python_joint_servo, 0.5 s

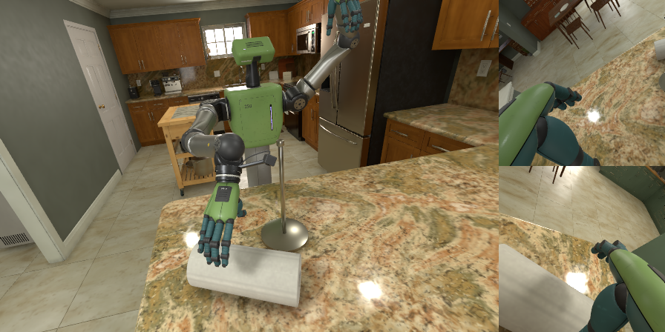R joints 83 18 -61 43 39 -77 49, 799 -248 1085, 2 3 -100, 89 -46 0, 96, tips 15 -36 106, 21 130 107, 4 130 108, -13 131 104, -31 125 83. L joints 160 42 -100 83 111 -106 44, 395 239 1523, 0 0 -100, -100 -6 0, 96, tips 15 12 123, 21 -106 124, 4 -106 125, -13 -107 122, -28 -104 102. Camera 1229 -269 1483, -89 15 -44, 22 97 -10
right.servo_j([1.454, 0.316, -1.058, 0.759, 0.681, -1.340, 0.850])
right.gripper.move(0.096)
right.move_thumb(0.015, -0.036, 0.106)
right.move_index(0.021, 0.130, 0.107)
right.move_middle(0.004, 0.130, 0.108)
right.move_ring(-0.013, 0.131, 0.104)
right.move_little(-0.031, 0.125, 0.083)
left.servo_j([2.791, 0.737, -1.749, 1.453, 1.942, -1.854, 0.768])
left.gripper.move(0.096)
left.move_thumb(0.015, 0.012, 0.123)
left.move_index(0.021, -0.106, 0.124)
left.move_middle(0.004, -0.106, 0.125)
left.move_ring(-0.013, -0.107, 0.122)
left.move_little(-0.028, -0.104, 0.102)

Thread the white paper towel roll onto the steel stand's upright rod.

right.servo_j([1.472, 0.276, -1.074, 0.702, 0.665, -1.342, 0.834])
right.gripper.move(0.095)
right.move_thumb(0.014, -0.036, 0.106)
right.move_index(0.021, 0.129, 0.107)
right.move_little(-0.031, 0.126, 0.083)
